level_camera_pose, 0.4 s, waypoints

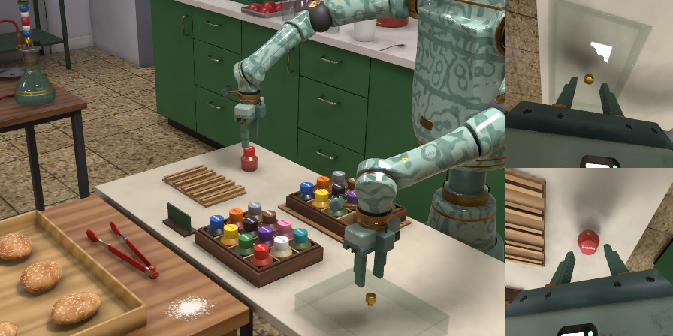R -11 821 2032, 0 100 1, 40 -1 91, 54. L 231 806 1265, 0 100 1, 79 0 61, 43. Base. Camera 916, 0 41 91, 100 0 0
R497705758500600501540499591054 L558701566500600501579500561043 B500500500

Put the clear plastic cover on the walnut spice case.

R497713758500600501540499591054
